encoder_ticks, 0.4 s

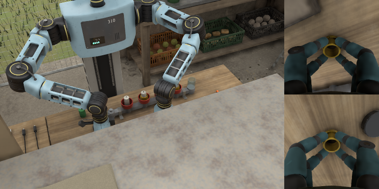R joints 86 37 -102 96 -95 76 75, 481 -141 833, 0 0 -100, -97 26 0, 12, tips 18 -14 130, 19 14 131, -19 15 130, -19 -14 131. L joints 94 28 -114 85 -84 69 -57, 512 121 832, 0 0 -100, -38 -92 0, 11, tips 19 14 131, 19 -14 130, -19 -15 131, -19 15 131. Torso joints 664. Base. Camera 1196 -219 1783, -67 24 -70, 37 93 -3
3030,2472,884,3139,969,2910,2897,12,18,-14,130,19,14,131,-19,15,130,-19,-14,131,3123,2364,756,3021,1090,2830,1404,11,19,14,131,19,-14,130,-19,-15,131,-19,15,131,664,0,0,2048

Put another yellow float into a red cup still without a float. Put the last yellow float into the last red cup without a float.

3050,2474,879,3149,984,2915,2901,0,18,-7,128,19,4,126,-19,6,127,-19,-4,126,3136,2372,761,3032,1096,2841,1406,0,19,4,127,19,1,124,-19,0,125,-19,0,125,662,0,0,2048
